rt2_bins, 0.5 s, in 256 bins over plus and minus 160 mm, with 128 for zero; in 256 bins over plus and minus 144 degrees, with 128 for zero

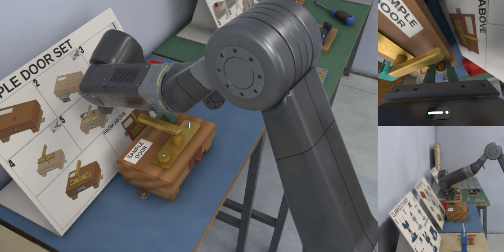R 619 155 89, 14 -45 -88, 95 30 0, 25. Base. Camera -51 343 688, 69 -25 -68, -34 -94 0

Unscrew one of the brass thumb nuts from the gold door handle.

0 127 128 128 128 128 128 163 128 128 128
